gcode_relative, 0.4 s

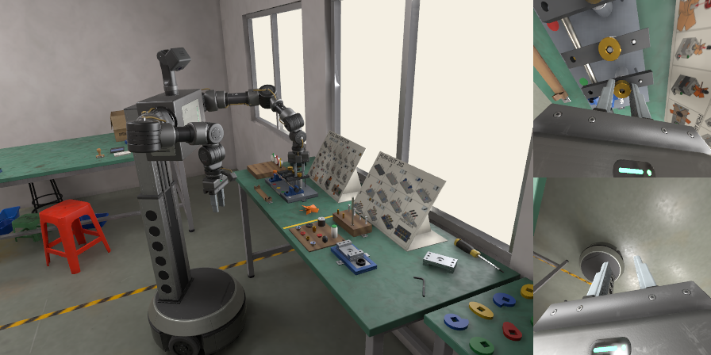R 364 -433 217, 0 0 -100, -17 -98 0, 41. L 610 201 104, 0 0 -100, 100 4 0, 27. Base. Camera 802 -1638 810, -19 91 -36, 98 17 -7

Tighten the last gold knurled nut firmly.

T2 G91 G1 X-0.5 Y0.1 Z-0.2 A0.0 B0.0 C-46.7 S0.0
